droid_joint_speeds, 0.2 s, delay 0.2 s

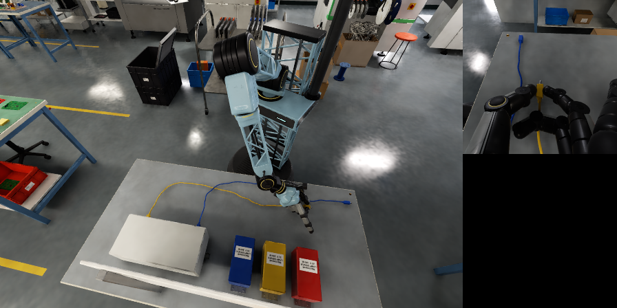R joints -8 53 26 119 -112 -32 114, 437 463 845, -34 68 -64, 90 44 -1, 10, tips 0 -18 177, 30 126 156, 0 15 178, -30 -25 119. Torso joints 531. Base. Camera 946 438 1712, -48 -40 -78, -62 78 -2

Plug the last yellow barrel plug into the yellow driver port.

[0.33, -0.04, 0.32, 0.25, 1.16, 0.27, -0.74, 1.00, 0.000, 0.007, -0.005, 0.000, 0.000, 0.000, 0.000, 0.000, 0.000, 0.000, 0.000, 0.000, -0.001, 0.000, 0.000, 0.00]
